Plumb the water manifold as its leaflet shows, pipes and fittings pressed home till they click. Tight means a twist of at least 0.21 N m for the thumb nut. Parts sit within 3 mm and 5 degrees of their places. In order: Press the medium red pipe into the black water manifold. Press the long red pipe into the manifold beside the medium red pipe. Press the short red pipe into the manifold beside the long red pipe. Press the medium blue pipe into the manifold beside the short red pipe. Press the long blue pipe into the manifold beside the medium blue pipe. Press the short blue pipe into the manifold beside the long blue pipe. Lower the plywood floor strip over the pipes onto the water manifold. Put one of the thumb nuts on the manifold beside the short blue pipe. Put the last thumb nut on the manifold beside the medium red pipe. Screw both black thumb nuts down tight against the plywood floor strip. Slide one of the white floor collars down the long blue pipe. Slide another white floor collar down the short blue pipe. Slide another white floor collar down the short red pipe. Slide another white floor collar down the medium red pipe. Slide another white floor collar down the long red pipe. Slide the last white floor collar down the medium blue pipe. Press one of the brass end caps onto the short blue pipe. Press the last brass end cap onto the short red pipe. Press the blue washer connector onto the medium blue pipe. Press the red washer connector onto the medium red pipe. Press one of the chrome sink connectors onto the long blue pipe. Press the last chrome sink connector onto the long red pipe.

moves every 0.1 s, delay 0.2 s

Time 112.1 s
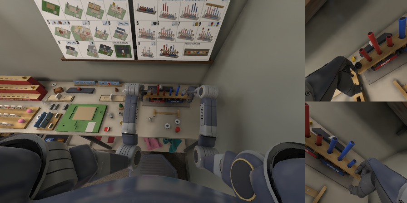C556 R563647357500600500503500600025t515517624i516572625m506543574r490540566l479539560e560630261 L481647360501600500497500400024t515483624i515430624m506457574r490460566l478461559e474626263

R511499506 L512499506i499493501
R516499503i498506500 L515499503i500494501
R520499499 L518499499
R519499494 L518498494i502501500
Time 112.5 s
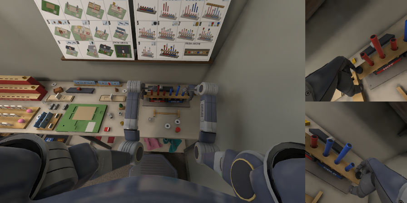C556 R566647360500600500502500600030t515517624i517580626m506543574r490540566l479539560e562629264 L484648363501600500497500400029t515483624i513420626m506457574r490460566l478461559e477624265

R513499490i498495500 L514498490i502504500
R506499487i499494500 L507499487i502506499
R499499485i500494500 L499499486i501506499
R493499486 L492500486
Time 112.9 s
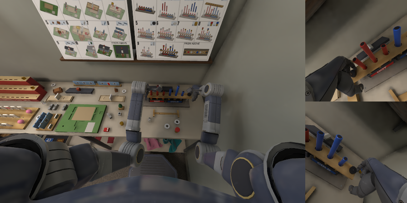C556 R571647358500600500503500600029t515517624i514580626m506543574r490540566l479539560e561629263 L489647361500600500496500400030t515483624i515419626m506457574r490460566l478461559e476625263

R488499489i501496499 L487500489i500504500
R484500493 L484500494i499502500
R482500500 L482500500i498500500
R484499504i501501500 L484500504
